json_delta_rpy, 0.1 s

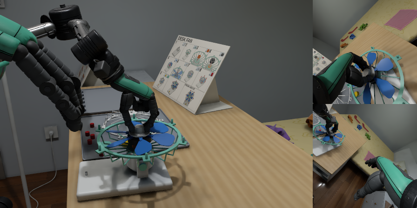R 419 -239 322, 0 0 -100, 91 42 0, 96, tips 15 -12 123, 21 106 124, 4 106 125, -13 107 122, -28 104 102. L 520 139 146, -1 1 -100, -97 -25 1, 20, tips 16 -29 124, 23 -64 125, 6 -63 125, -10 -40 64, -21 -39 58. Base. Camera 574 -510 442, -2 94 -34, 100 2 -1

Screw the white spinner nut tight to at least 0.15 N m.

{"left": {"rotation": {"roll": -0.1, "pitch": 0.2, "yaw": -11.4}, "grip": 0.04, "ring": {"ring_x": 0.0, "ring_y": 0.0, "ring_z": -1.7}, "little": {"little_x": 0.5, "little_y": -0.5, "little_z": -1.3}}}
